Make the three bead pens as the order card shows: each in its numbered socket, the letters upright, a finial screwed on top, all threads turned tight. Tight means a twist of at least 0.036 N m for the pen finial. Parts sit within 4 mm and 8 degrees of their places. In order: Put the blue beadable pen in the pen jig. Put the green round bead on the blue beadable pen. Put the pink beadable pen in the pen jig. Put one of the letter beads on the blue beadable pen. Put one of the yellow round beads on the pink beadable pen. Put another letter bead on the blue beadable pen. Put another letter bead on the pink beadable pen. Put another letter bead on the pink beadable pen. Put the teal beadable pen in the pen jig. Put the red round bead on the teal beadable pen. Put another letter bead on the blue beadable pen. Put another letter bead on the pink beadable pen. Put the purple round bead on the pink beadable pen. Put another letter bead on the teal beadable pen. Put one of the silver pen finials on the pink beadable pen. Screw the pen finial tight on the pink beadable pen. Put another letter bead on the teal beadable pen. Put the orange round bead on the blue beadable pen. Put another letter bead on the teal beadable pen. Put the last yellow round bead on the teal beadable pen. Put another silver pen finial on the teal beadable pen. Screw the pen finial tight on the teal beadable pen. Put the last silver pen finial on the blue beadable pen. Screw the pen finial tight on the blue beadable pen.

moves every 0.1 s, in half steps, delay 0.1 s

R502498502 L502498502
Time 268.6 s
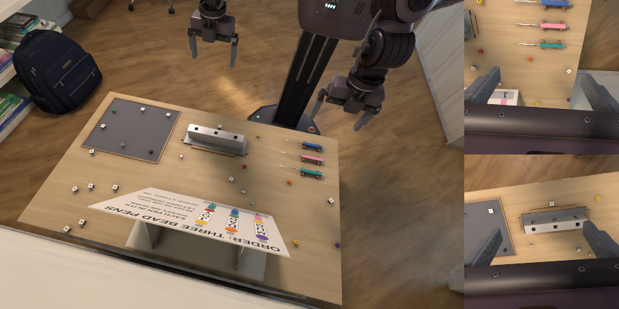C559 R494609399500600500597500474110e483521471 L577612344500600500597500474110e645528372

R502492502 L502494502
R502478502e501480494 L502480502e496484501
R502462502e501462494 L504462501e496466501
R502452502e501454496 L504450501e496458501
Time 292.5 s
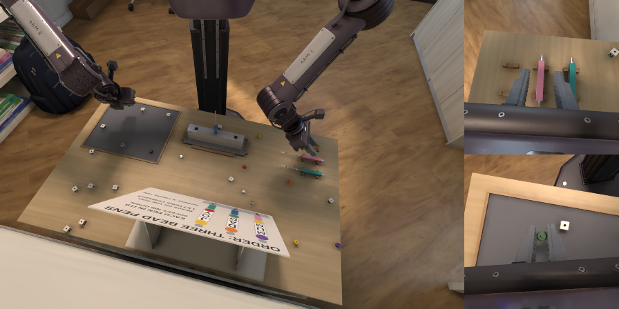C559 R410664404497587550600500506014e366565411 L585661353569571485478500402032e576552380

R514480486500470502500e521480443
R512480486500470502500e525480442
R516476484500462500500e532474435
R523468477500448500500e546464419
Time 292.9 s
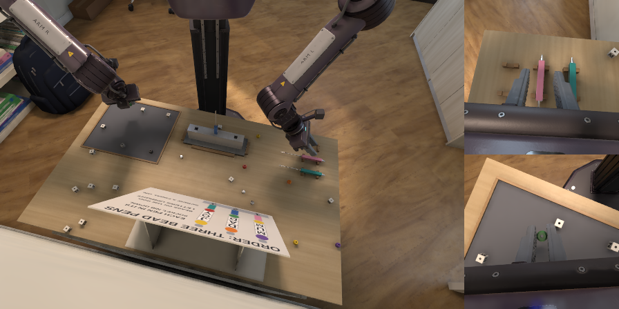C559 R413660401486587548596500529014e370560400 L585661353569571485478500402032e576552380

R526462470500440502500e563460409
R528458468500438502500e569450414
R528458468500438500500e577450423 Le498500498
R530460468500438500500e576452435
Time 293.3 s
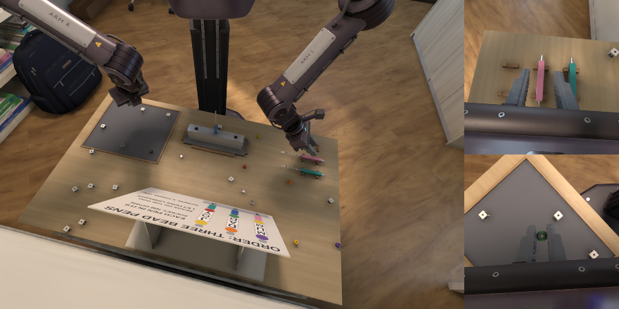C559 R419652394466587536573500568014e382551382 L585661353569571485478500402032e576552380

R532462468500436500500e583450443
R532460466500436500500e594430449
R534460465500438500500e602418460
R534460465500438500500e602416476
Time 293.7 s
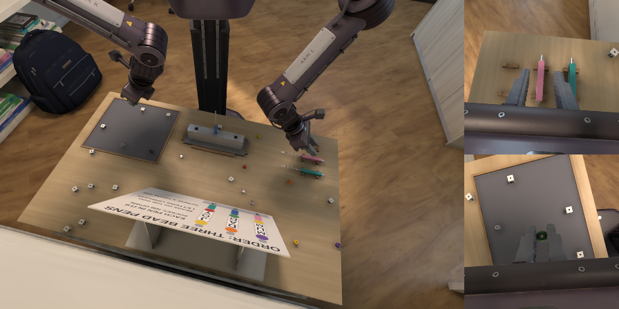C559 R426643386453587516532500595014e401538369 L585661353569571485478500402032e575552380

R534460465500438500500e590424492
R534460465500438500500e565444502
R534462467500438500500e543460504
R536462467498438498500e534464510
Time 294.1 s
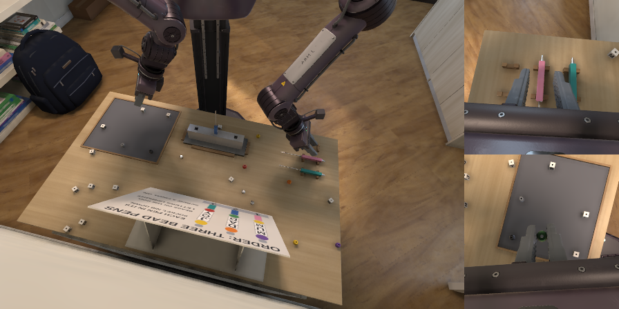C559 R433634378451587492484499599014e420522367 L585661353569571485478500402032e575552380

R540466468498436500500
R547474474500436500500
R552482483500438500500
R557490490500438500500
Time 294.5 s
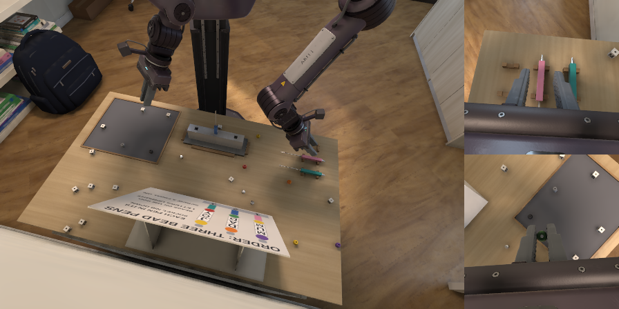C559 R443628371460587470440500580014e427515368 L585661353569571485478500402032e575552380

R564494494500436498500
R564498498500436498500e529492504
R565500502500438498500
R567500503500438500500
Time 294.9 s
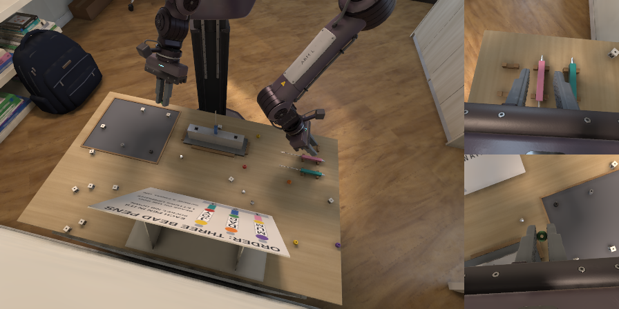C559 R457627369479587455409500542014e434513369 L585661353569571485478500402032e575552380

R567498503500436500500e494508497
R567498503500436498500e473510495
R565500504500438498500
R565500505500438498500
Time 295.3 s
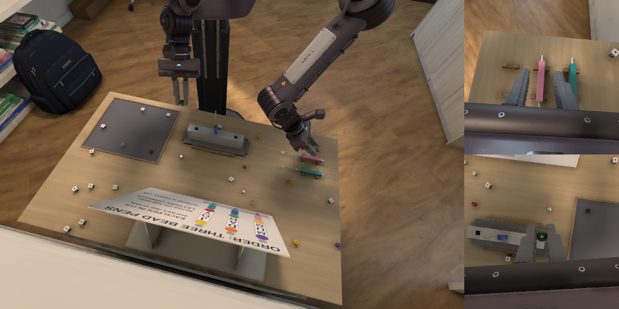C559 R472627370503587450400500494014e435513369 L585661353569571485478500402032e575552380

R567498505500436498500
R568498507500436500500
R562502508500440500500e433530497
R554506509502446498500e437540496
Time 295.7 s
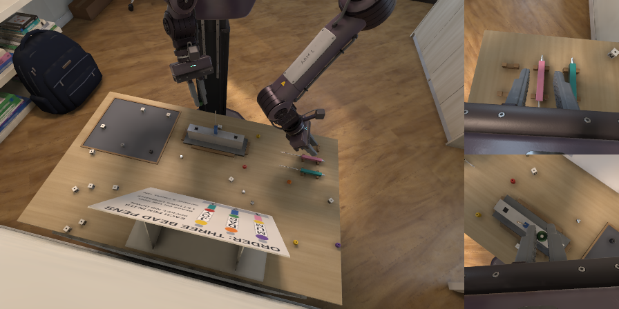C559 R487627371525587457414499449014e426515369 L585661353569571485478500402032e575552380

R541512507502458498500e455534496
R527516505500474498500e473532493
R515514504500486500500e481532492
R505508505e481526494
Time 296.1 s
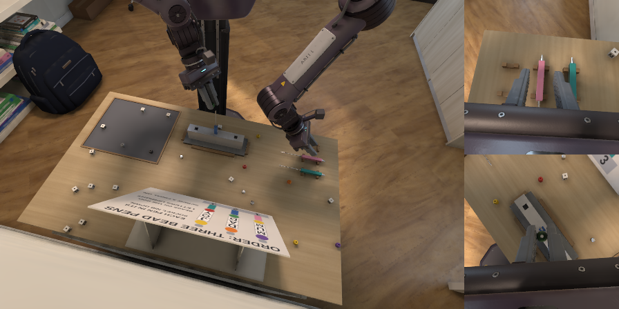C559 R495630371536587465431500428014e418522367 L585661353569571485478500402032e575552380

R501502504500498500500e486516498
hold
hold
hold
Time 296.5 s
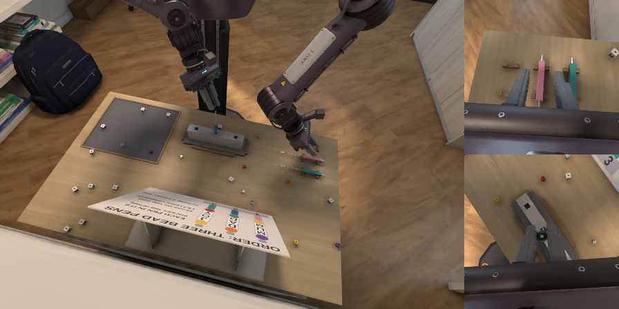C559 R495631372537587466432500426014e415526366 L585661353569571485478500402032e575552380

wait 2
R502500500
R506500497
R508500497
R507502495
R505502495
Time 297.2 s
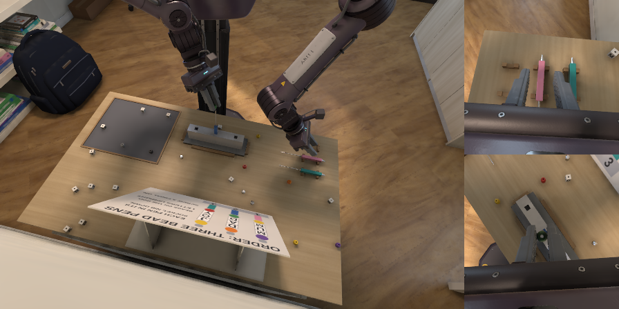C559 R497631371537587466432500427014e416526366 L585661353569571485478500402032e575552380

R506502497
R504504499
R500508500
R500508502
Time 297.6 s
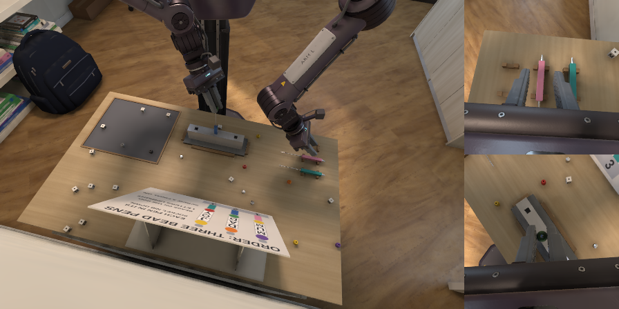C559 R498632370537587466432500427014e417527366 L585661353569571485478500402032e575552380

R500504502
hold
hold
hold
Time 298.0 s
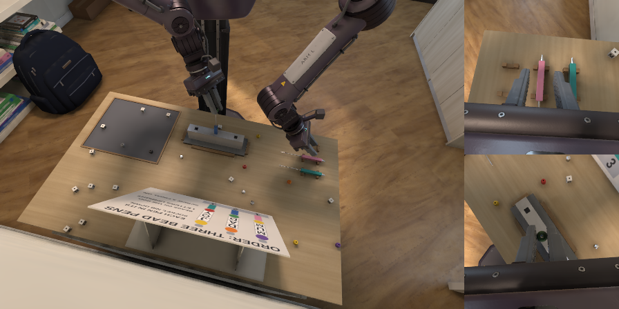C559 R498633369537587466432500427014e418528365 L585661353569571485478500402032e575552380

hold
hold
R498500502
hold
R498498502
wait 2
R500506502 L500506502
R500514502 L500516502
R498526502 L500532500
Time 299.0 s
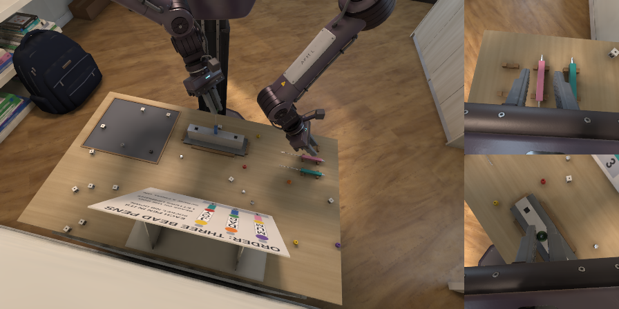C559 R498634370537587466432500427014e417528365 L585662353569571485478500402032e575552380

R498538502e491540493 L500542500
R500548502e487560492 L500546502
R500552502e483568494 L498544502e495540505
R498548502e480566499 L498534502e503536508
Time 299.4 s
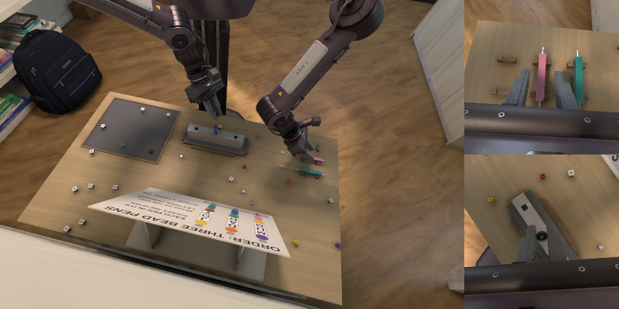C559 R498642369537587466432500427014e417537363 L585671353569570485478500402032e573559379

R498540502e478558503 L501520504498502500468e505524507
R500528502e486536504 L500508502e504510503
R500516502500500500514 L500502500500500500500
R499508504
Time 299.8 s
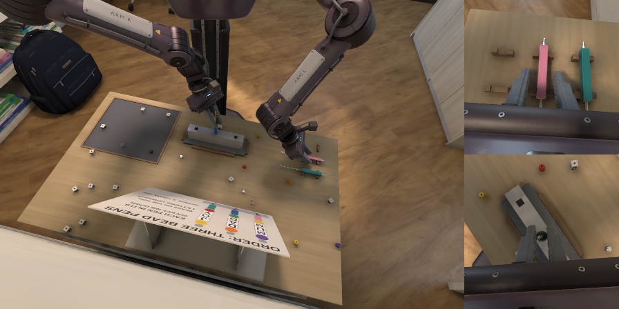C559 R498651369537587466432500427014e413549363 L585676353569570484477499403032e573565381

R500502502 L498498502
hold
R500498502
hold
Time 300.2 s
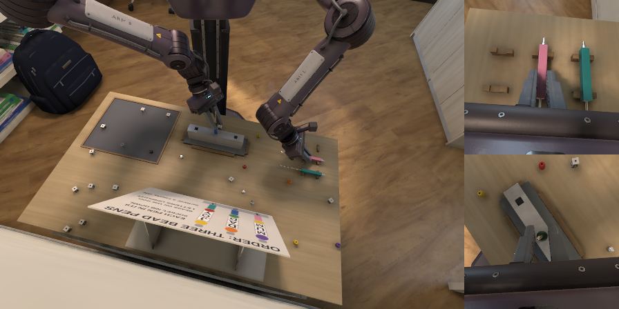C559 R498652370536587466432500427025e414550363 L585676353569571484478500403011e573565381

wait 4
L498498502
hold
hold
hold
R493494507e486504504 L498488502
R486488514e473508508 L496476503500500502500
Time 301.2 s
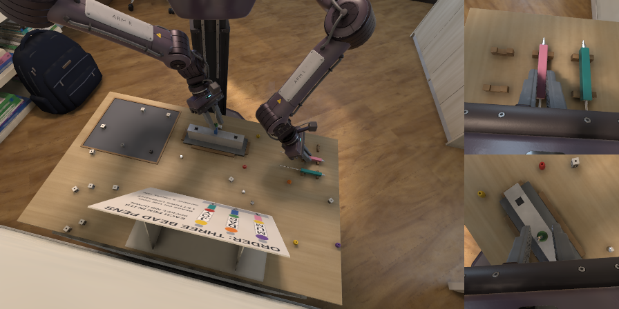C559 R498652370536587466432500427028e414550363 L585676353569571484478500403011e573565381

R470482516e450508519 L488458504503498508500
R451482513e424508532 L476444505506496515500
R434486501e392516557 L459430507510494527500
R421494484e376524583 L445424511513492539500
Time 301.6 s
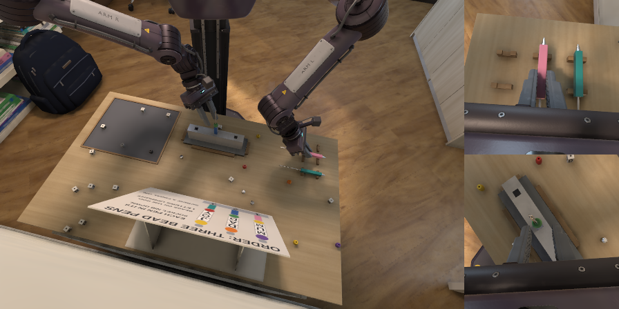C559 R491649372536587466432500427028e403551368 L582668354564575487479501402011e578557381

R411504465e376522603 L431422515516490546500
R405510454e397510606 L421426516519490550500
R402514448 L413440516519492552500
R404514446 L405454517519492552500
